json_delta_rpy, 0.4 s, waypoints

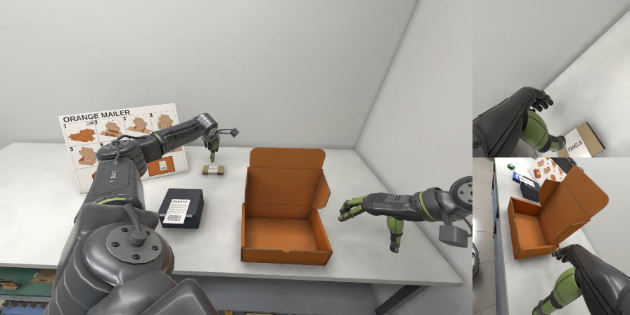R 520 65 916, -1 0 -100, -3 100 0, 96, tips 15 -14 122, 21 107 124, 4 108 124, -13 108 121, -28 105 101. L 475 673 861, -7 7 -100, -71 -70 0, 66, tips 16 -6 124, 21 -87 125, 4 -88 125, -13 -89 121, -27 -86 110. Base. Head 49 35. Camera 81 70 1352, 54 61 -58, 75 -66 0

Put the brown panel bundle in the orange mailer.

{"right": {"position": {"x": -0.5, "y": -0.2, "z": 0.3}, "thumb": {"thumb_x": 0.0, "thumb_y": -0.3, "thumb_z": -0.7}, "middle": {"middle_x": 0.0, "middle_y": 0.5, "middle_z": -0.2}, "ring": {"ring_x": 0.0, "ring_y": 0.1, "ring_z": 0.0}, "little": {"little_x": -0.1, "little_y": 0.0, "little_z": 0.0}}, "left": {"position": {"x": -1.5, "y": -0.6, "z": 1.6}, "rotation": {"roll": -0.1, "pitch": 0.0, "yaw": 0.0}, "thumb": {"thumb_x": -0.4, "thumb_y": 0.2, "thumb_z": -0.5}, "index": {"index_x": 0.0, "index_y": 0.2, "index_z": 0.0}, "middle": {"middle_x": 0.0, "middle_y": 0.2, "middle_z": 0.0}, "ring": {"ring_x": 0.0, "ring_y": 0.2, "ring_z": 0.0}, "little": {"little_x": -1.0, "little_y": -3.5, "little_z": -1.4}}, "base": {"forward": 0.1, "left": 0.1, "turn_left": 0.0}, "head": {"pan": -0.1, "tilt": 0.0}}
